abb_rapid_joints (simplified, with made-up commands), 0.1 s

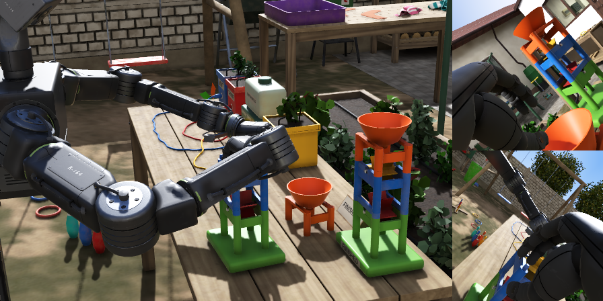R joints 66 57 -57 89 141 -80 -68, 471 -181 279, -15 48 -86, -10 86 50, 28, tips 13 19 104, 20 60 106, 5 60 105, -9 34 55, -18 33 50. L joints 70 52 -87 95 6 -5 73, 633 128 186, 49 -42 -76, -60 47 -65, 28, tips 12 -19 104, 20 -60 105, 5 -60 105, -8 -34 56, -18 -33 50. Torso joints 691. Base. Camera 253 -1428 795, 15 92 -35, 98 -18 -4
T_ROB_R: MoveAbsJ [66.1,56.7,-57.2,89.1,140.6,-80.4,-67.8], v10, fine, tool0;
T_ROB_R: g_MoveTo 28.3;
T_ROB_R: Set_thumb [12.9,19.2,104.4];
T_ROB_R: Set_index [20.2,60.2,105.7];
T_ROB_R: Set_middle [5.2,60.1,105.5];
T_ROB_R: Set_ring [-8.6,34.1,55.2];
T_ROB_R: Set_little [-18.2,33.0,49.7];
T_ROB_L: MoveAbsJ [70.4,52.2,-86.8,95.3,5.6,-4.9,73.1], v10, fine, tool0;
T_ROB_L: g_MoveTo 28.4;
T_ROB_L: Set_thumb [12.4,-18.9,104.2];
T_ROB_L: Set_index [19.6,-60.0,105.4];
T_ROB_L: Set_middle [5.1,-59.8,105.1];
T_ROB_L: Set_ring [-8.0,-33.9,55.8];
T_ROB_L: Set_little [-18.0,-32.7,50.4];
Set_torso [690.9];
Set_base [0.0,0.0,0.0];

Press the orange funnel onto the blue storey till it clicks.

T_ROB_R: MoveAbsJ [66.1,57.0,-57.0,89.0,140.9,-81.0,-67.9], v30, fine, tool0;
T_ROB_R: Set_thumb [12.6,18.5,104.1];
T_ROB_R: Set_index [20.3,60.1,105.8];
T_ROB_R: Set_middle [5.2,59.9,105.4];
T_ROB_R: Set_ring [-8.7,34.2,54.6];
T_ROB_R: Set_little [-18.0,33.0,49.8];
T_ROB_L: MoveAbsJ [52.8,44.5,-68.7,81.9,-2.9,7.7,67.1], v800, fine, tool0;
T_ROB_L: g_MoveTo 28.8;
T_ROB_L: Set_thumb [12.9,-18.7,104.0];
T_ROB_L: Set_index [19.6,-60.1,105.4];
T_ROB_L: Set_middle [5.6,-60.1,105.2];
T_ROB_L: Set_ring [-8.1,-33.2,55.2];
T_ROB_L: Set_little [-17.8,-32.5,50.7];
Set_base [-0.1,0.2,0.0];
